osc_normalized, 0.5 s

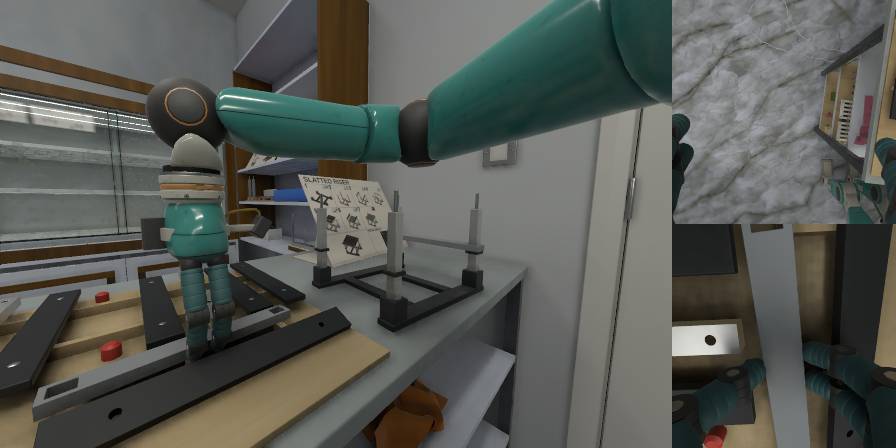R 455 -142 38, 0 0 -100, -100 8 0, 25, tips 0 -21 146, 12 20 147, -12 22 147. L 509 464 355, 26 0 -97, -1 -100 0, 126, tips 0 75 145, 12 -74 147, -12 -74 147. Base. Head -46 6. Camera 168 -66 186, 69 -71 -10, -72 -70 0

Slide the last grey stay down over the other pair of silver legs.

[-0.003, 0.001, 0.000, 0.000, 0.000, 0.000, 0.88, 0.000, 0.075, -0.036, 0.000, -0.067, -0.020, 0.000, -0.069, -0.020, 0.000, 0.000, 0.000, 0.000, 0.000, 0.000, -1.00, 0.000, 0.000, 0.000, 0.000, 0.000, 0.000, 0.000, 0.000, 0.000, 0.000, 0.000, 0.000, 0.000, 0.000]
